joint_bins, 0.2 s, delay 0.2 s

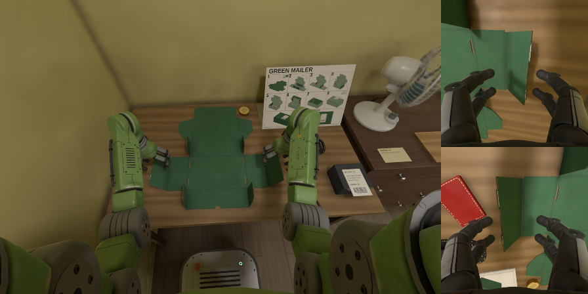R joints 14 -5 43 69 135 138 27, 493 -265 88, 1 12 -99, 2 99 12, 74, tips 19 -44 146, 18 45 146, -18 45 146, -18 -45 146. L joints 10 -6 50 60 138 134 31, 505 241 88, 0 -12 -99, 2 99 -12, 70, tips 18 44 146, 18 -41 145, -18 -42 145, -18 42 145. Torso joints 753. Base. Camera 102 -4 806, 55 -3 -84, -6 -100 0

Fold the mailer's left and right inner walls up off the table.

124 129 117 130 138 112 141 152 128 127 129 128 128 128 128 128 128 128 128 128 124 129 117 130 137 113 140 153 128 127 128 128 128 128 128 128 128 128 128 128 128 128 128 128
